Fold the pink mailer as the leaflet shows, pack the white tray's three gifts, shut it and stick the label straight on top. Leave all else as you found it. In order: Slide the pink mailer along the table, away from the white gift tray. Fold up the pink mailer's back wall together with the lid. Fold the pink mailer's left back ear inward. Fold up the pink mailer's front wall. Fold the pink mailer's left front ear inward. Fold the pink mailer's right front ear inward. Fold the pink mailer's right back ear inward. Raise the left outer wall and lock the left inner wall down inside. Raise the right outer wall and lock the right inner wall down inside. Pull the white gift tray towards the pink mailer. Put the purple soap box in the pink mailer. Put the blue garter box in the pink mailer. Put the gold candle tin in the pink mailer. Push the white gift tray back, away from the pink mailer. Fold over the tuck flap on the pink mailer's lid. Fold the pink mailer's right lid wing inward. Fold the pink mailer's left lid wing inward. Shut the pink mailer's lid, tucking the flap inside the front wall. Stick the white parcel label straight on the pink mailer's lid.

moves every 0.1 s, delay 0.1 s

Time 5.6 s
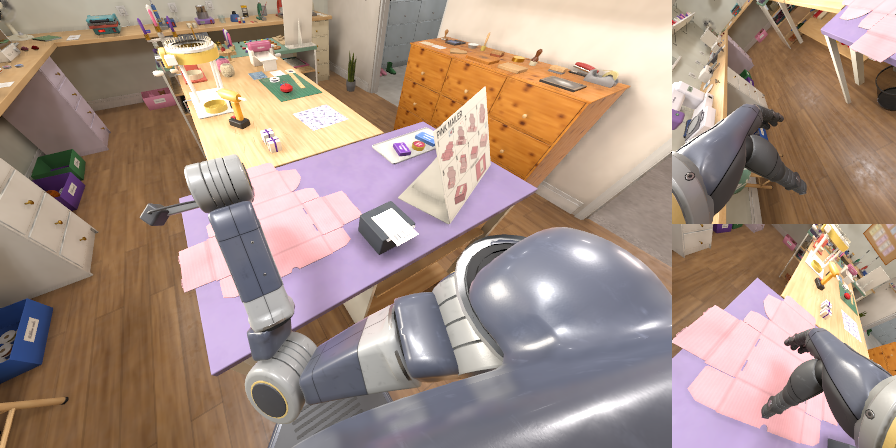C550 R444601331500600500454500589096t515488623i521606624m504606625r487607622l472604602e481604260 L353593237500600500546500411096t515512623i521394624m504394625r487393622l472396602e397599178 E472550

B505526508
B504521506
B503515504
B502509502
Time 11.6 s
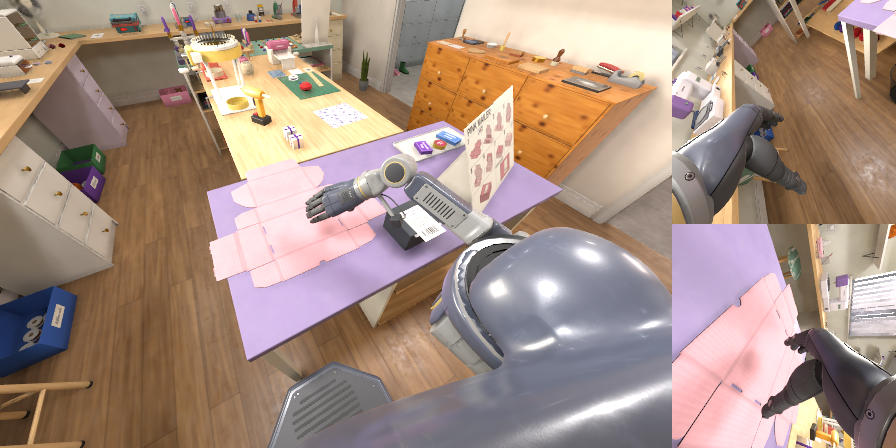C550 R496619358474582551411500455096t515488623i521606624m504606625r487607622l472604602e591597304 L352592237500600500546500411096t515512623i521394624m504394625r487393622l472396602e396599177 E472550

hold
R501499499
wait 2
E502500
R501500499 E517500
E544502
E573503
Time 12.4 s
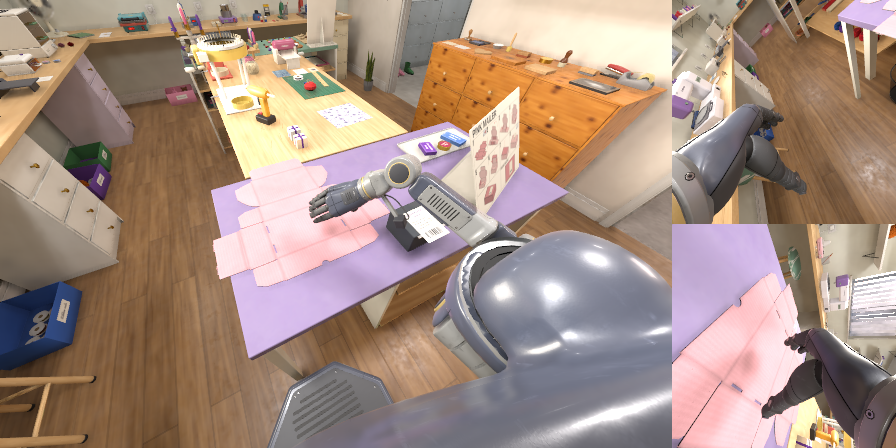C550 R501619358476582552409500459096t515488623i521606624m504606625r487607622l472604602e594597300 L352592242500600500543500410096t515512623i521394624m504394625r487393622l472396602e394599181 E474550

E589504
E584503
E559502
hold
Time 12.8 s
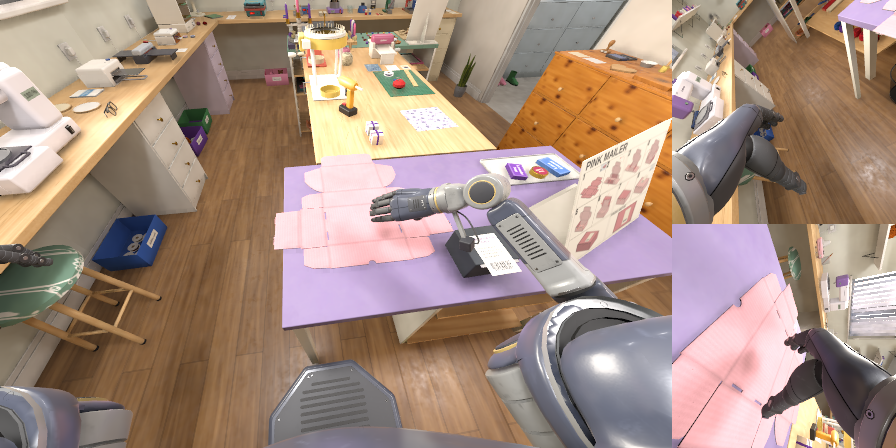C551 R545618349496582557400500493096t515488623i521606624m504606625r487607622l472604602e612596263 L366592292500600500509500400096t515512623i521394624m504394625r487393622l472396602e384599220 E494551

hold
hold
hold
hold
hold
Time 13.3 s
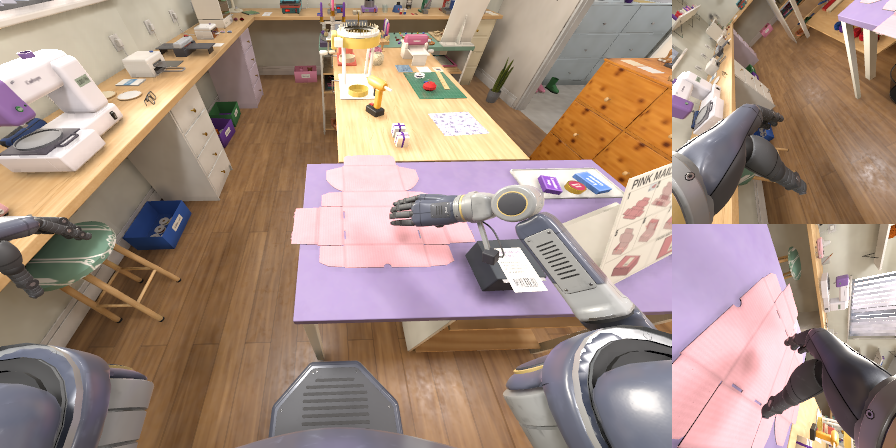C551 R553618346500582557400500500096t515488623i521606624m504606625r487607622l472604602e614596255 L371592301500600500502500400096t515512623i521394624m504394625r487393622l472396602e383599229 E498551

R500504500t500501500i500499500m500498500r500498500l500499501 L517502513501506500500t500499500i500501500m500502500r500502500l500501501
R500508500t500506502i500497501r500497500l500498501 L533505526501512500500t500494502i500503501r500503500l500502501
R500510501t500502501m500497500 L539507532501514500500t500497501m500503500r500503500
R500509501t500503501i500497501m500496500r500497500l500499501 L539507531501514499500t500497501i500503501m500504500r500503500l500501501
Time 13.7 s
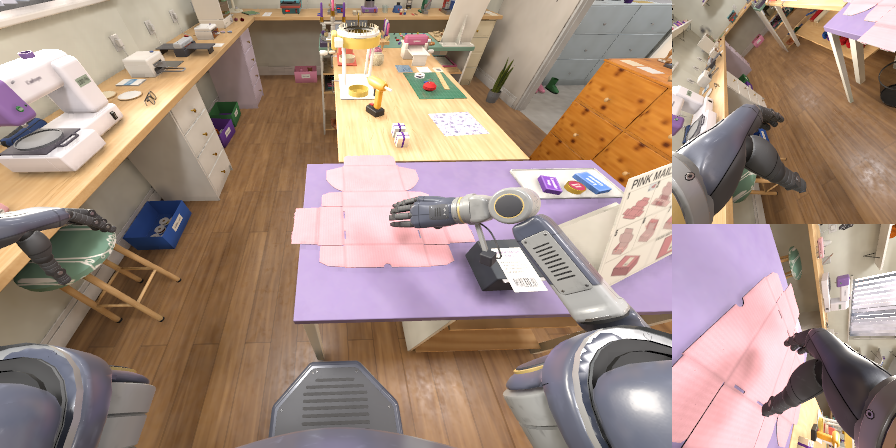C551 R553621346500582557400500500096t515491624i521604625m504605625r488604622l472603603e614597255 L380593309500600501490501400096t515509624i521396625m504395625r488396622l472397603e383600233 E498551

R499509500t500505501i500496501m500499500l500499501 L539507530502515499500t500495501i500504501m500501500l500501501e501502523
R499509500t500503500i500497500m500497500r500497500l500499500 L539506530502515499500t500497500i500503500m500503500r500503500l500501500e500500522
R500509500t500506501i500497501l500497501 L539506531502514499500t500495501i500503501l500503501
R500509500t500514502i500493501m500494500r500497500l500497502 L538507531502514500500t500486502i500507501m500505500r500504500l500503502
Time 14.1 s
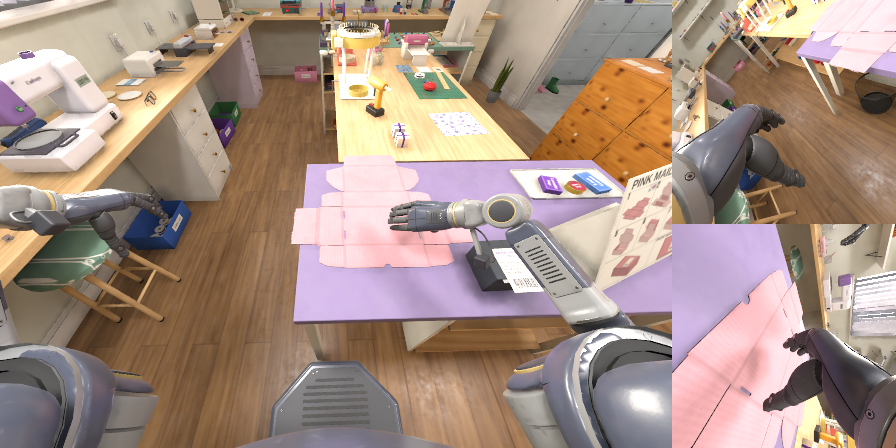C551 R553625347500582557400500500090t515495625i521599626m504601625r488601622l472601604e613600254 L397597323502600502468503405090t515504625i521401626m504399625r488399622l472399604e384601243 E498551

R499510500t500502500i500499500m500499500l500499501 L538507531502514500500t500499500i500501500m500501500l500501501
R499510500t500509500i500496500m500498500r500496500l500497502 L538507530502514499500t500491501i500504501m500503501r500503500l500503502
R499509500t500494498i500502499m500498500l500501500 L537506530502514499500t500506498i500498499m500503500r500502500l500499500
R500509501t500501500i500499500m500497500r500497500l500497501 L537506530502514499500t500499500i500501500m500502500r500503500l500503501e505494530
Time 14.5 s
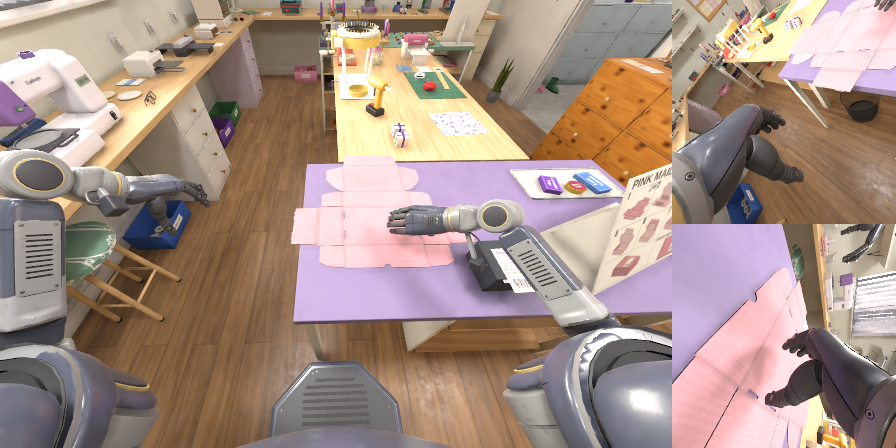C551 R552630347500582557400500500077t515504626i521595626m504598625r488597622l472598606e611602253 L414600337503600504449505414078t515497626i521404627m504402626r488403622l472402606e385601256 E498551

R500509501t500514500i500492500m500493500 L537506530502513500500t500485500i500508500m500505499e506492530
R499509500t500499500i500502500m500499500 L534506529502512500500t500500499i500501499m500503500r500503500l500503501
R499511499t500508500i500497500m500497500 L526506525501511499500i500500499
R500512499t500489499i500503499m500501500 L518505521501509499500t500506499m500502500r500502500l500499500
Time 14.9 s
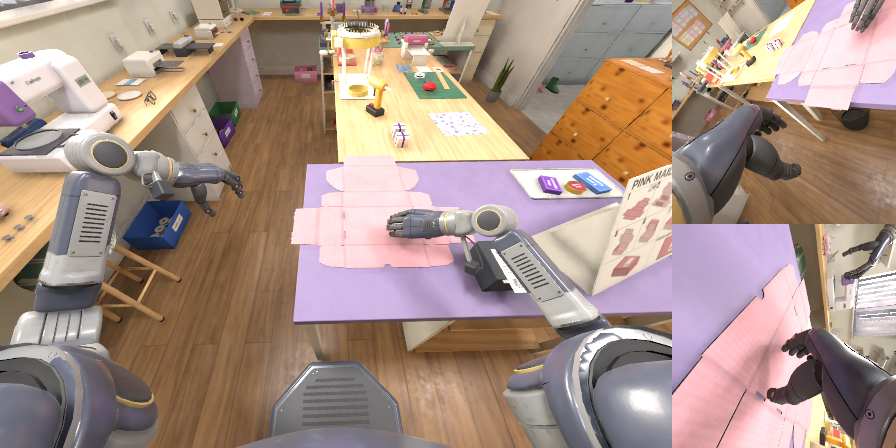C551 R552635347500582557400500500072t515507626i521594626m504594625r488595622l473593608e609605252 L430604351505600505431507428073t515495625i521407626m504407625r488406621l473409608e389597272 E498551

R500511499m500501500 L515504520502508499500t500492500i500504500m500505500
R501514499 L514504519502508499500t500499500i500501500m500501500
R501514501 L509503512t500504499
Rt502493499 L503501505500501500500
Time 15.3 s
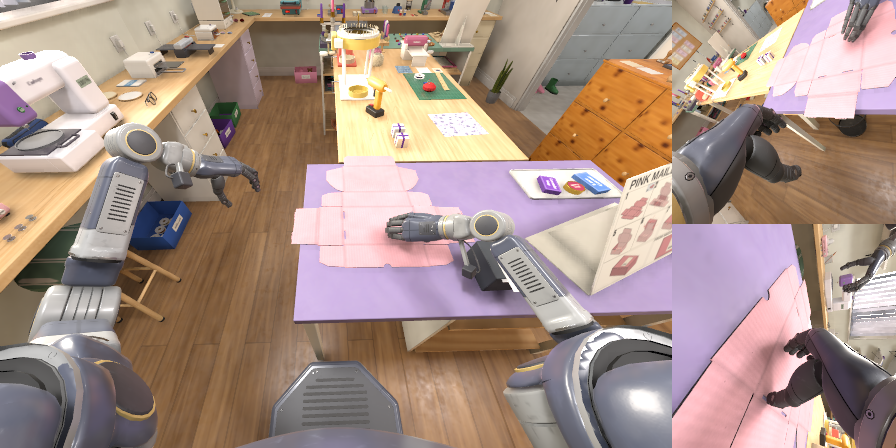C551 R552636348498581558400497500074t513504625i517593625m504594625r488595622l473593608e608606252 L436605359506600506424509435069t515493625i521409626m504409625r488407621l473407608e392596279 E498551

Rt503492499
Ri505502500 Lt500501500
Rt504491498i506503500
Rt504490498i507503500
Rt505490498
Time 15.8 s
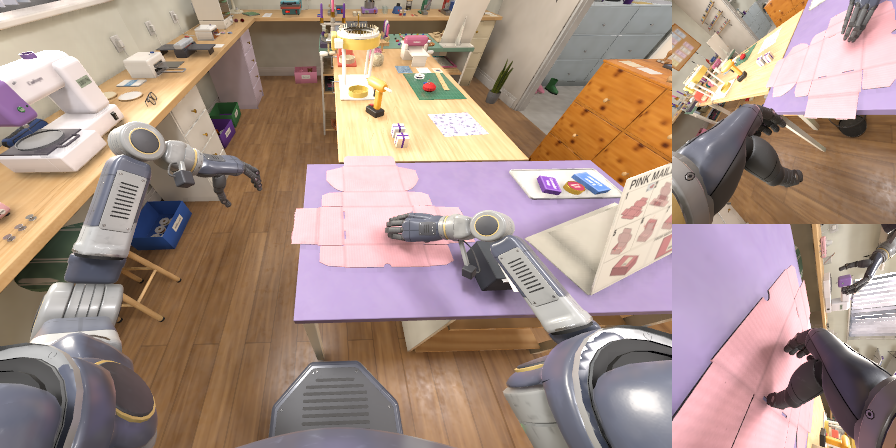C551 R552636348497581558400497499075t513503624i517593625m504594625r488595622l473593608e608607252 L436605360506600506424509435075t515498624i521408626m504408625r488407621l473407608e393596280 E498551

Rt505489499i508504501
R502512501t505489499
Rt505488499i508505500 L501500501
Ri509505500
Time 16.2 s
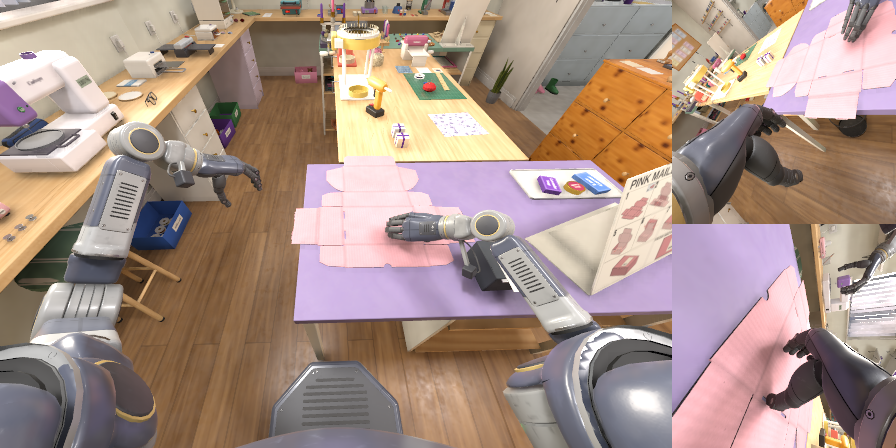C551 R552636348496581559400496499076t514503624i518592626m504594625r488595622l473593608e608607252 L436605360507600506424509435075t515498624i521408626m504408625r488407621l473407608e393596280 E498551

Rt506487498i509506499
Rt506486498i510506500
Ri510507500
R501513500t505485498i511507500 L501500501499499499500
R497514500t505485497i511508499 L500500503497498497500
R494514499i511509499e501498506 L500500504496497496500
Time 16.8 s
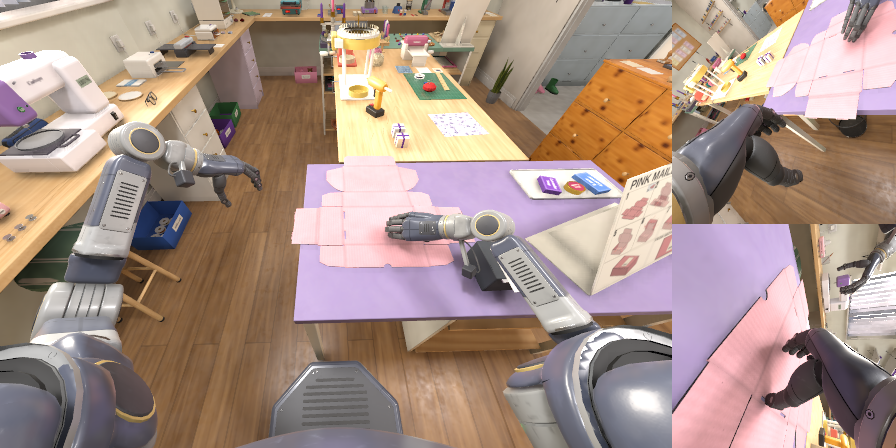C551 R552636348496581559400496500076t515502625i519591626m504594625r488595622l473593608e608607252 L436605360507600505425509435075t515498624i521408626m504408625r488407621l473407608e393596280 E498551

R492514498i511511498l500503499 L500500505496496496500
R490514498 L500501505495495495500
R488515498i512516497 L499501504495495495500
R487515497t502495498i512520497 L499501504496496496500
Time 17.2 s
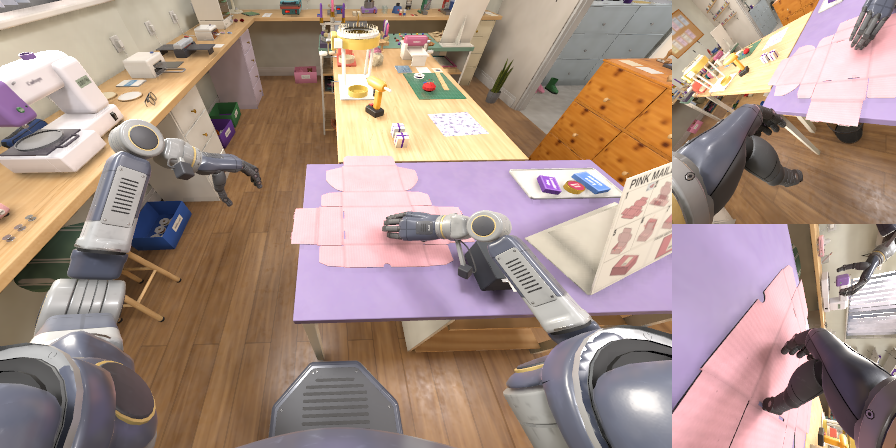C551 R549635348497581559400496500080t517494623i520585626m504594625r488595622l473595607e607607252 L436605362514599499429509430075t515498624i521408626m504408625r488407621l473407608e393595281 E498551

R486515497t501499499i513524497 L498501504496496496500
R485514497t498505501i513526497 L498501505496496495500
R486514497t498509502i514525496 L498501505496496495500
R487513497t497509502i513515496 L499501504495496496500
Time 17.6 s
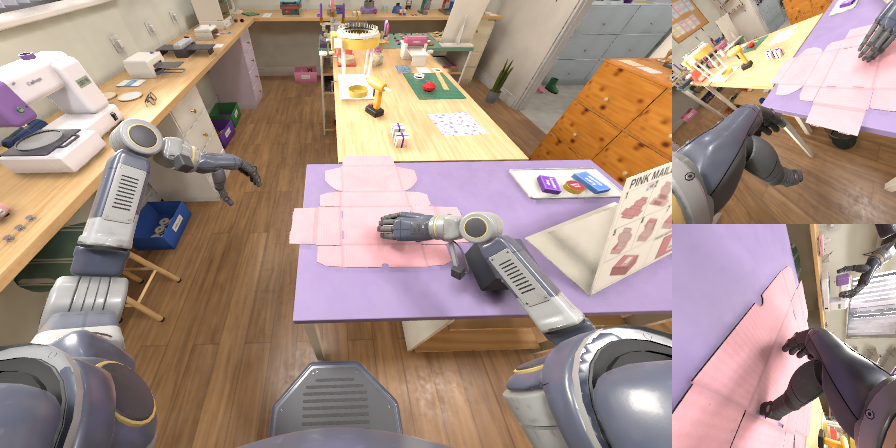C551 R545636348497581559400496501089t518491622i521596625m504594625r488595622l472596607e607607254 L436606363521598494435509425075t515498624i521408626m504408625r488407621l473407608e394595282 E498551

R488512497t498507501i513508497 L499500503495496496500
R488511497t500508501i503494502m500499500 L499500503496496496500
R489510497t502511501i499485504m500498500 L499501503496495495500
R488509497t502511502i499483505m500497500 L499501504496495495500
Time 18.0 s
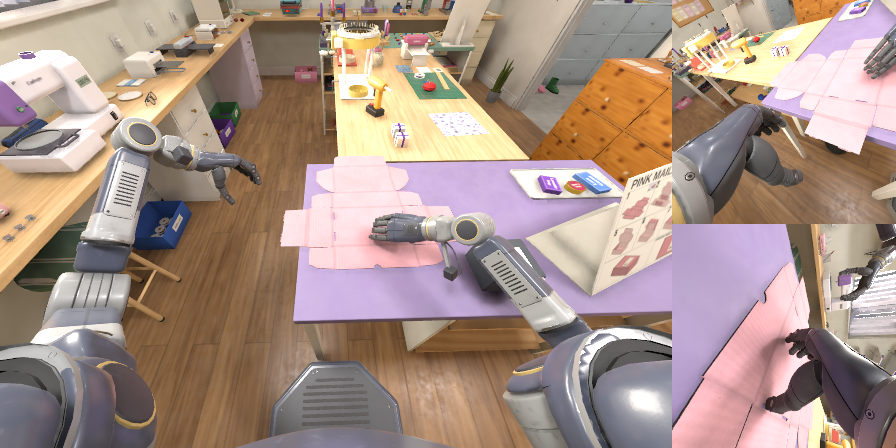C551 R541636347498581558400496501090t513498624i522610622m504594625r488595622l472596607e606608255 L436606364527595488440508420075t515498624i521408626m504408625r488407621l473407608e395594283 E498551

R489509498r500495500l500496502 L499501504496496496500
R489508498t504511502i503486504 L499501504496496496500e499496502
R489508498t504515501i504486503m500499500 L498501503495496495500
R489508498t505521501i504484503m500498500 L498501503495496495500
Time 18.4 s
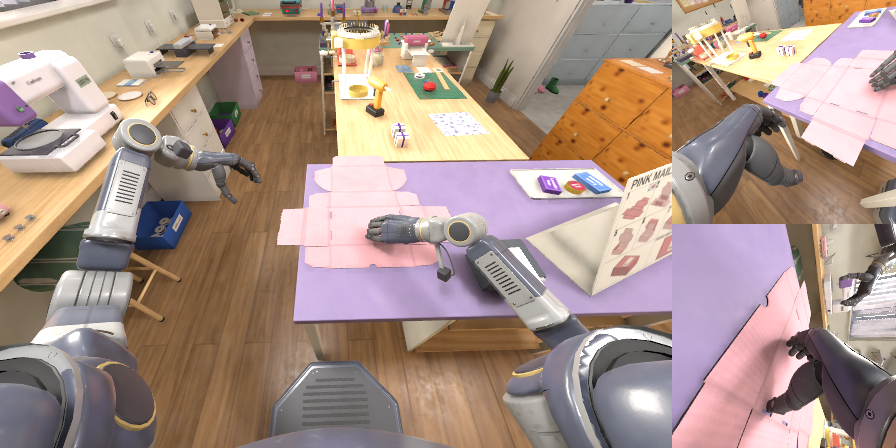C551 R537637346498581558400497500089t511495624i517605623m504591625r488592622l472593608e605608256 L436606366535592484446506416075t515498624i521408626m504408625r488407621l473407608e395594284 E498551

R489508497t505524501i504483503m500497500 L499501504496496496500
R489508497t505522502i504484504m500498500 L499501504496496496500
R489508497t505518502i505486504m501500500e499498509 L499501503496495496500
R489508497t505514502i505488503m501502500 L499501503496495496500
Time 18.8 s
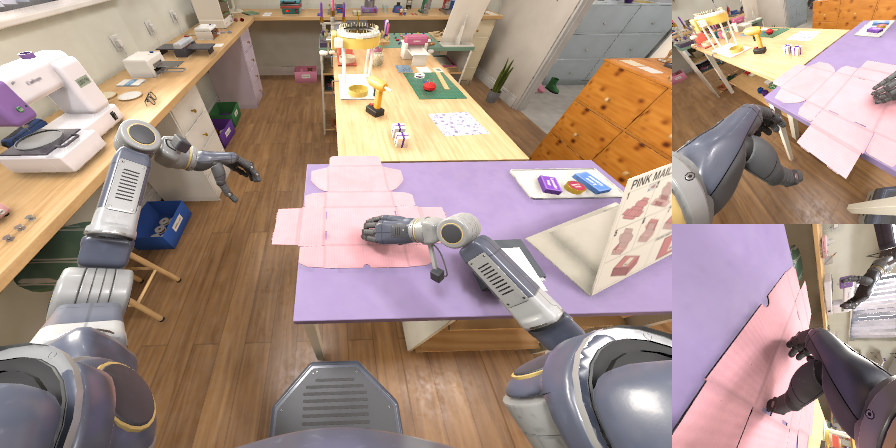C551 R533637346498581558400497501085t510496623i516604623m503589625r488591622l472592608e604609258 L436606367542588480452504413075t515498624i521408626m504408625r488407621l473407608e396593285 E498551

R489508497t505511501i505490502 L499501503496496495500
R489508497m500502500 L499501503496496495500
R489508497 L499501503495496496500
R489508497t504511502 L499501504495496496500
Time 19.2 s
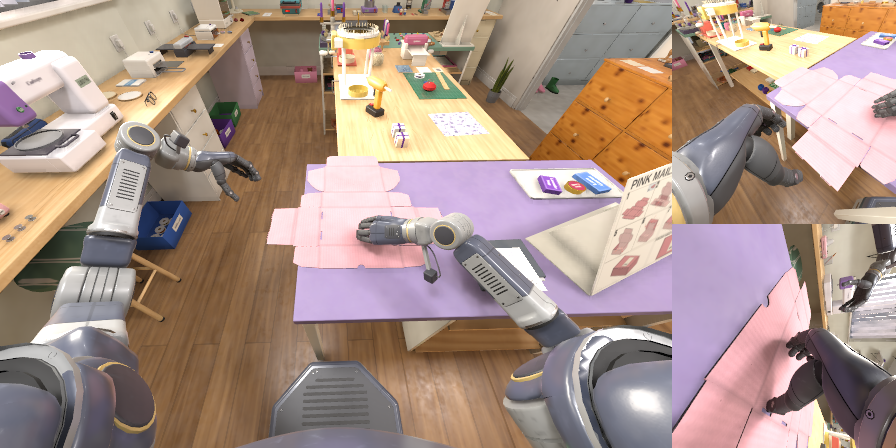C551 R530637346498581558400497501086t511496623i516603623m504590625r488591622l472592608e603609260 L436607369550584478458501409075t515498624i521408626m504408625r488407621l473407608e396594286 E498551

R489508497t504509502i505492503m501502500 L499501504496496495500
R489508497t504508501i505493502 L499501503496496495500
R489508497t504510501 L498501503496495496500
R489508497t504514502i505491502m500499500 L498501503496495496500
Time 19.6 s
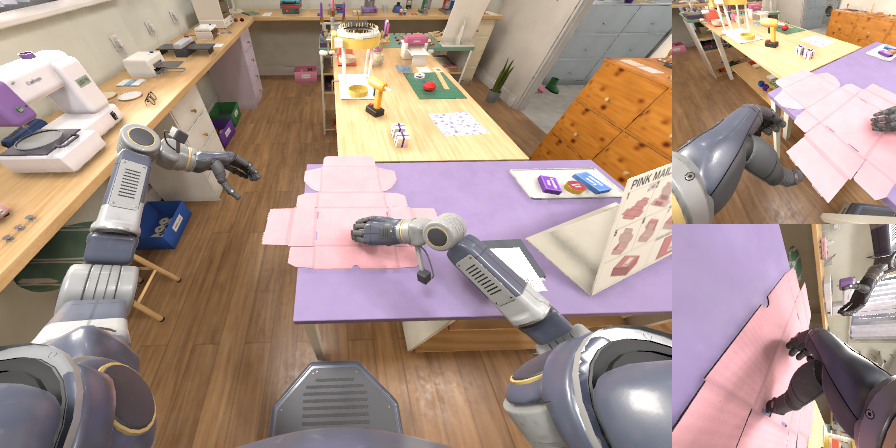C551 R526637345498581558400497500087t511495623i515601624m504592625r488591622l472592608e602610261 L436607370557579475463497407075t515498624i521408626m504408625r488407621l473407608e397594287 E498551

R489508497t504519502i505489503m500498500 L499502503496496495500
R489508497t504518502 L500501503496496495500
R489508497t504517502i505490503m501499500 L499501503495496496500
R489507497 L499501503495496496500
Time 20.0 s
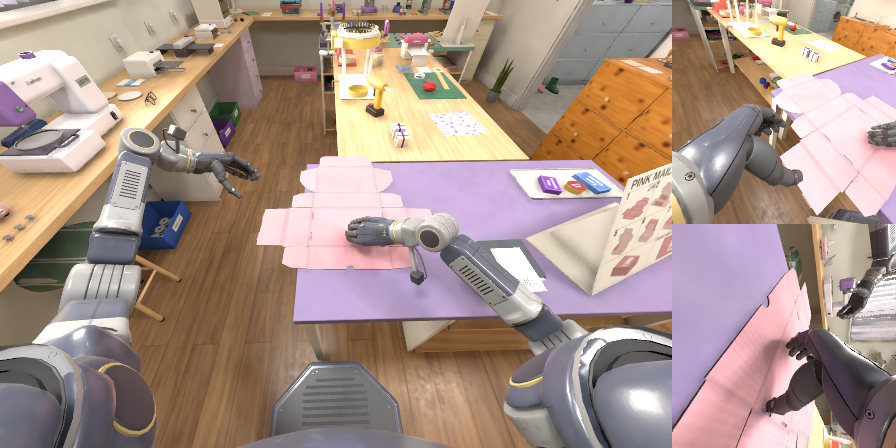C551 R522637345498581558400497501087t511495623i515602624m503591625r488591622l472592608e601611263 L436607372564573475470494405075t515498624i521408626m504408625r488407621l473407608e398594287 E498551

R489507497 L499501503496496496500
R490507497 L498501503496496496500
R490508497t504517501i505489502 L499501503496495495500
R489508497t504518501 L499501503496495495500
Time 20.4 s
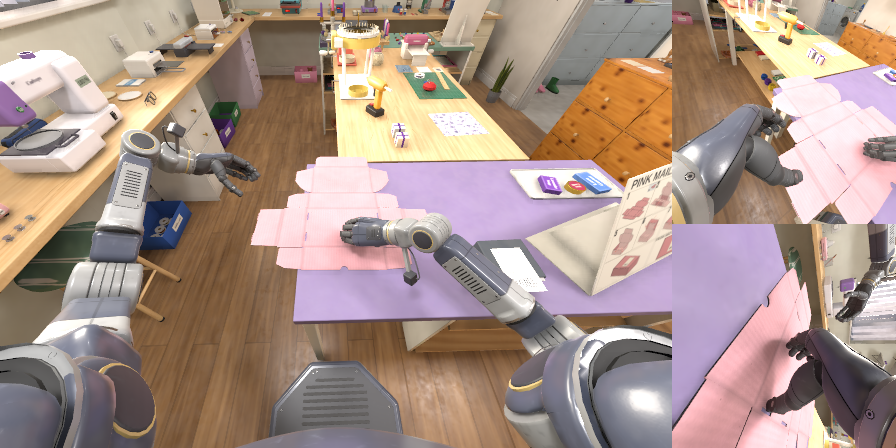C551 R518637344498581558400498501086t511496624i515602624m504591625r488591622l472592608e599611265 L435607373570567474475488404075t515498624i521408626m504408625r488407621l473407608e399594288 E498551

R489507497 L499502503495496496500
R489507497t504516502 L499501503495496496500
R490507497t504513502i505490503 L499501503496496495500
R490507497t504511501i505492502m501500500 L499501502496496495500
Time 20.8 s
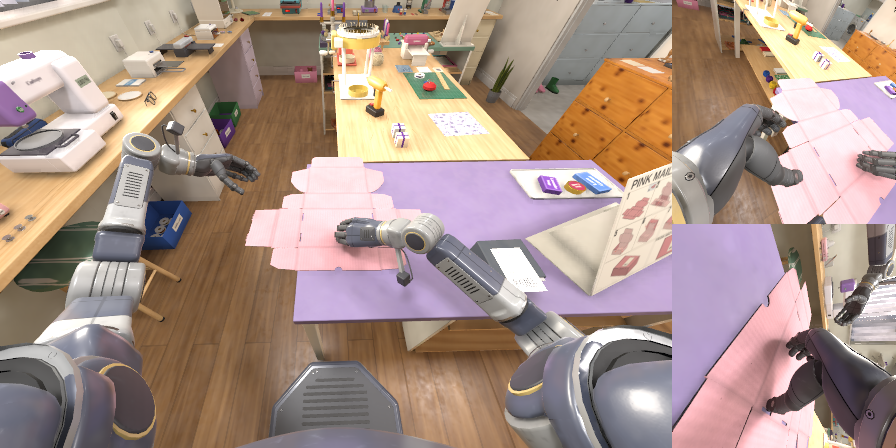C551 R514637344498581558400498501086t511496624i515602624m504591625r488591622l472592608e597612267 L435607375576560474481483403075t515498624i521408626m504408625r488407621l473407608e399594288 E498551

R489507497t504511501m501501500 L500501502496496496500
R489507497t504513501i505491502 L499501503496496496500
R490507497t504512501i505492502 L499501503496496496500
R490507497t504511501 L499501503495495495500
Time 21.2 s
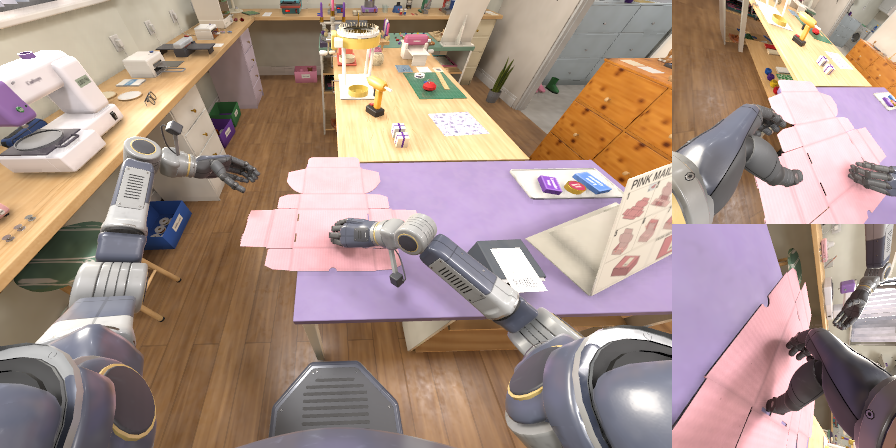C551 R510637343498581558400498501086t511496623i515602624m504592625r488591622l472592608e595613269 L435608376581553475485478404075t515498624i521408626m504408625r488407621l473407608e400595289 E498551

R490507497t504510501i505492502 L499501502495495495500
R492507497 L499501501497497497500
R495507498t504509501i505493502
R497507498t504508501 L500500500
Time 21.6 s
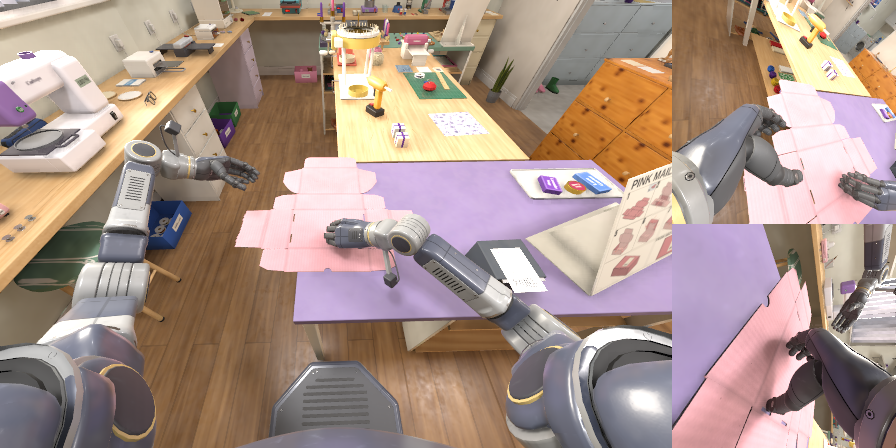C551 R507637343499581558400498501086t511496623i515602624m504592625r488591622l472592608e593614271 L435608377586546477490473404075t515498624i521408626m504408625r488407621l473407608e401595289 E498551

L500500500500500500500
hold
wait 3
L499500498
hold
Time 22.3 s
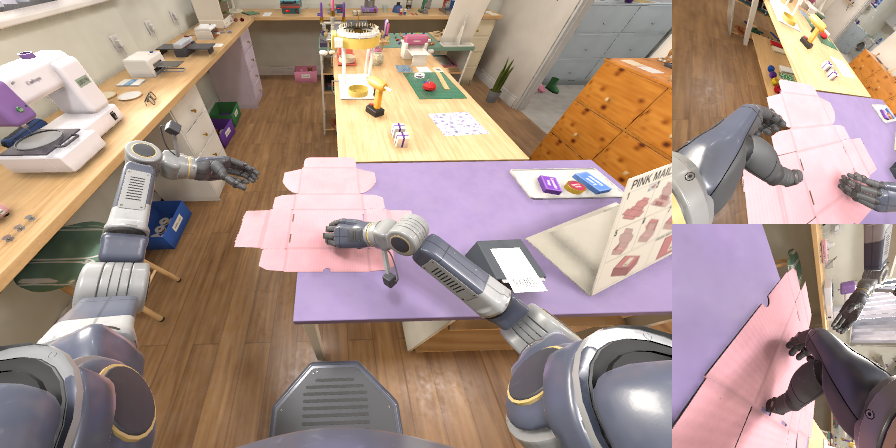C551 R507637343498581558400498500086t512496623i516602624m504592625r488591622l472592608e593614271 L435608377586546478490473404075t515498624i521408626m504408625r488407621l473407608e401595289 E498551

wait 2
L500499500
R498506498e501500508 Le497501501
Re501504510 Le496504501
Re500508511 Le497508502
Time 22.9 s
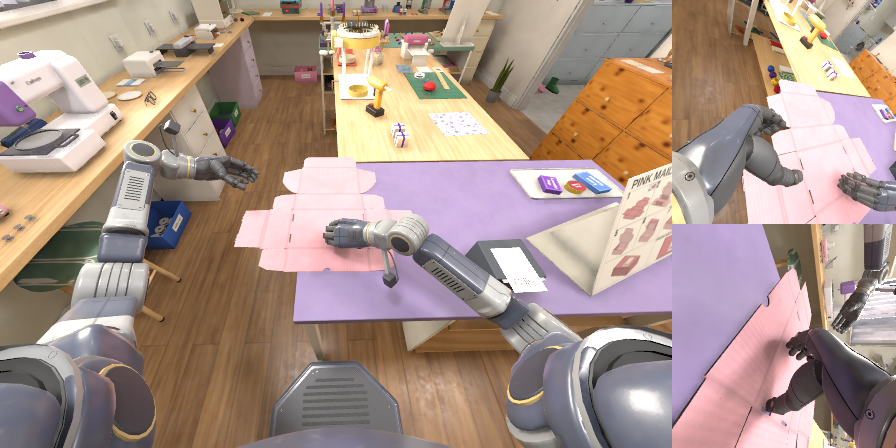C551 R507636343498581558400498500086t512496623i516602624m504592625r488591622l472592608e593613272 L435607377586546477490473404075t515498624i521408626m504408625r488407621l473407608e400595289 E498551

Re500509512 Le498509503
Re500509512 Le498510503
Re500509512 Le498509503
R498507498e499508511 Le498508503
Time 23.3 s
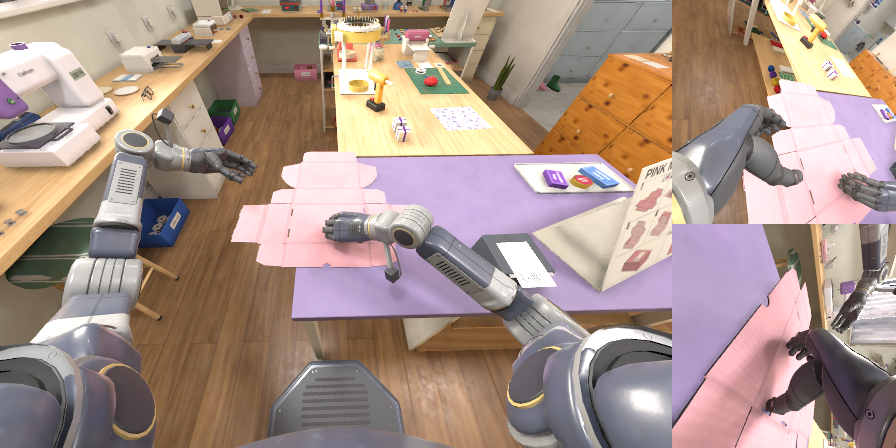C551 R507629343498581558400498500086t512496623i516602624m504592625r488591622l472592608e594610275 L435600377586546478490472404075t515498624i521408626m504408625r488407621l473407608e399592289 E498551

Re499506509 L500500499e499506502
Le499503501
hold
hold
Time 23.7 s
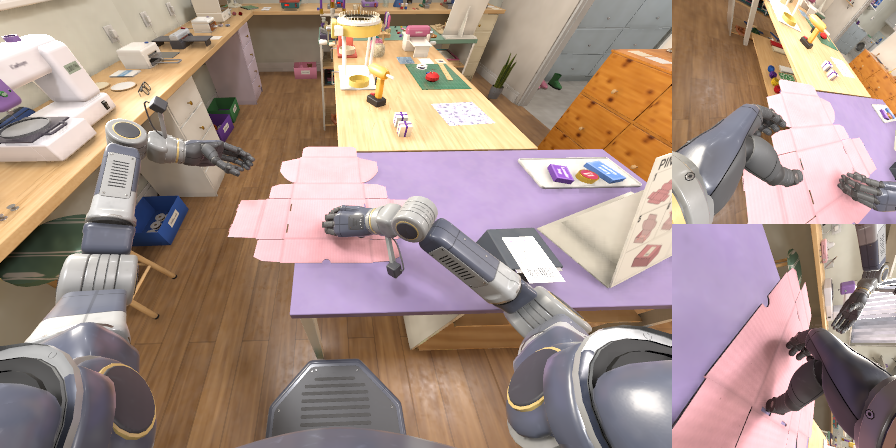C551 R507624343498581558400498500086t512496623i516602624m504592625r488591622l472592608e595608278 L435595377586546478490473404075t515498624i521408626m504408625r488407621l473407608e398590290 E498551

hold
R498508498499499497500 L502505505495496495500
R498509498 L505508511491492491500
R498510498498499497500 L507509514490490490500
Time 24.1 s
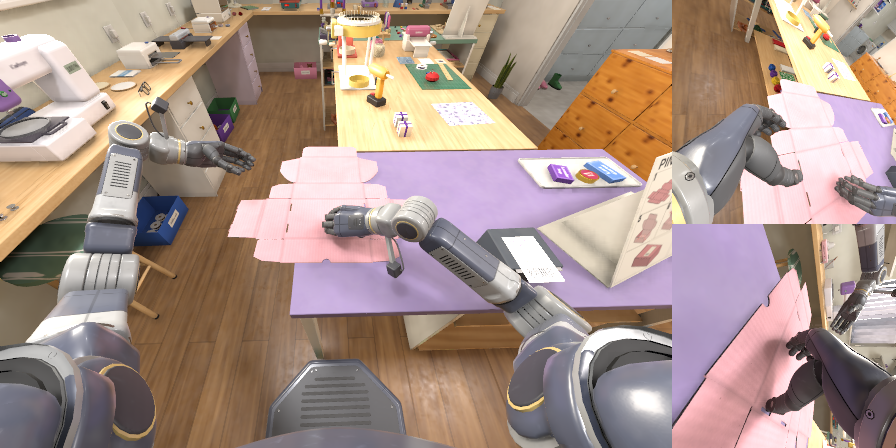C551 R507624343498581559400498500086t512496623i515602624m504592625r488591622l472592608e595608278 L436596379589541479492468406075t515498624i521408626m504408625r488407621l473407608e398590290 E498551

R497510498 L506509514490490490500
R497511498497499496500 L506510513490491489500
R497512498 L506510512490491489500
R497512498498499496500t504509501 L505510512491491491500
